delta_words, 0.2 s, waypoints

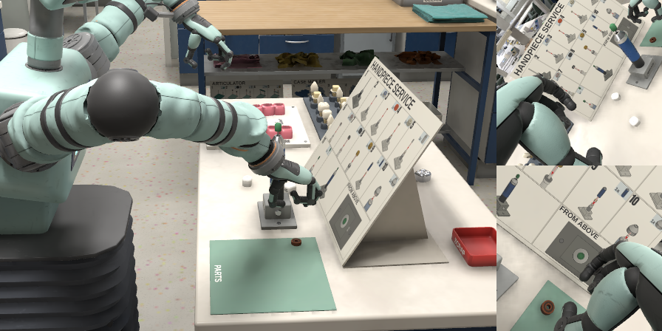R 82 565 1090, 0 99 17, 100 -1 6, 19, tips 14 17 91, 14 60 91, 5 37 62. L -84 393 1394, 1 100 -1, -96 1 29, 34, tips 12 -7 93, 13 -71 94, 5 -36 62. Base. Camera 642, 0 40 91, 100 0 0

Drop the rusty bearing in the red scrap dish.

R right 5 down 25 away 2 tipaway 2 close 1t500501500i500501500m500500500 L left 3 up 1 away 4 tipaway 0 open 1t501500500i500499500m500500500 B500500500
